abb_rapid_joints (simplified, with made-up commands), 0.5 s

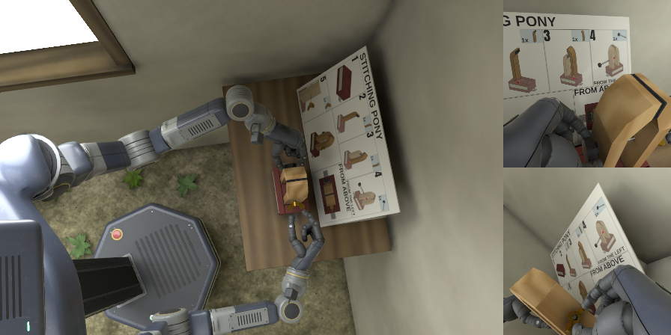R joints 0 13 17 68 94 -65 -18, 548 -91 947, 8 100 -3, 99 -8 13, 10, tips 15 29 124, 15 65 126, 6 43 74, -10 41 66, -21 39 59. L joints 10 37 -15 71 51 -74 2, 587 41 952, -20 -62 -76, -95 30 0, 16, tips 15 -25 124, 15 -68 125, 6 -45 63, -10 -43 56, -22 -42 51. Torso joints 628. Base. Camera 402 -115 2169, 7 16 -98, 90 -43 0
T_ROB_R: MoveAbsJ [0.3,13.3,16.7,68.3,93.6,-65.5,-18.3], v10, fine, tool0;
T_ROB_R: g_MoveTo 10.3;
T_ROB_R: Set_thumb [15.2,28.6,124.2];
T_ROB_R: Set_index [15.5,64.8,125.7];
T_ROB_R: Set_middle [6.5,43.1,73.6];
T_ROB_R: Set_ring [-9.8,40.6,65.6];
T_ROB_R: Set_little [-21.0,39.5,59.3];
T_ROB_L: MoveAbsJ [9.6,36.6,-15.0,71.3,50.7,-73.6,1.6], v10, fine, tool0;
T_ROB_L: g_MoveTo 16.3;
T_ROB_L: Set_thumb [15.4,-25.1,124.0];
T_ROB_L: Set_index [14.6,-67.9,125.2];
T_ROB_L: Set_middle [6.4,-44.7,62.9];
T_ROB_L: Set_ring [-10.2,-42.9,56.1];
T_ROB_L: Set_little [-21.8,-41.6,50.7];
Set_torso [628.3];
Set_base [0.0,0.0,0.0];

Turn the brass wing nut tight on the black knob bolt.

T_ROB_R: MoveAbsJ [-1.9,18.0,18.5,57.7,104.8,-72.0,-54.3], v100, fine, tool0;
T_ROB_R: g_MoveTo 10.2;
T_ROB_R: Set_thumb [15.4,28.4,124.3];
T_ROB_R: Set_index [15.5,64.0,125.4];
T_ROB_R: Set_middle [6.1,43.2,73.0];
T_ROB_R: Set_ring [-10.2,40.8,64.7];
T_ROB_R: Set_little [-21.1,39.6,59.1];
T_ROB_L: MoveAbsJ [9.6,36.6,-14.9,71.5,50.7,-73.7,1.7], v10, fine, tool0;
T_ROB_L: g_MoveTo 1.3;
T_ROB_L: Set_thumb [16.7,-43.3,119.0];
T_ROB_L: Set_index [17.4,-48.4,119.3];
T_ROB_L: Set_middle [6.5,-44.6,63.0];
T_ROB_L: Set_ring [-10.6,-42.4,55.8];
T_ROB_L: Set_little [-21.1,-40.8,51.3];
Set_base [0.0,-0.1,0.0];
